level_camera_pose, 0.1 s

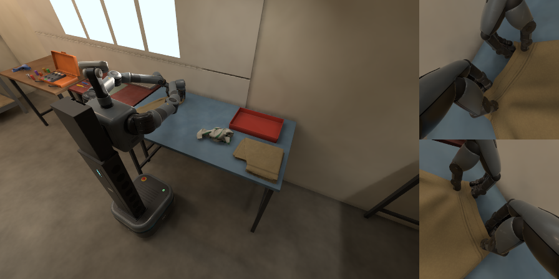R -253 945 1493, 0 100 -6, -8 6 99, 12, tips 16 30 124, 25 60 126, 6 57 125, -14 61 121. L -356 945 1553, -7 100 -4, -85 -8 -52, 15, tips 17 -27 124, 25 -60 126, 6 -58 126, -14 -62 121. Base. Camera 965, 1 70 71, 100 -1 0
R437736623500600494492506599012t500500500i500500500m500500500r500500500 L411736638493600496415492448015t500500500i500500500m500500500r500500500 B500500500

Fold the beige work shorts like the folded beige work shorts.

R437738622501600493492507599000t500506500i500496499m500493499r500495500 L410738638493600495415491448000t500494500i500502499m500507499r500504500
